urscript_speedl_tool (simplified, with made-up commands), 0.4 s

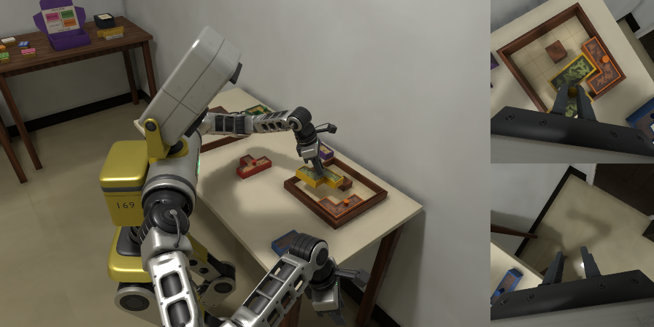R 204 770 457, 41 91 -6, -16 0 -99, 33. L 251 800 1001, 41 91 -8, -19 0 -98, 18. Base. Camera 917, 0 61 79, 100 1 0

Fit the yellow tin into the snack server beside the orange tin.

right: speedl(in_tool([0.000, 0.000, 0.000, 0.00, 0.00, 0.00]), a=5)
right: rq_move(179)
left: speedl(in_tool([0.003, 0.057, 0.069, -0.07, 0.00, 0.20]), a=5)
left: rq_move(255)
set_base([0.000, 0.000, 0.000])
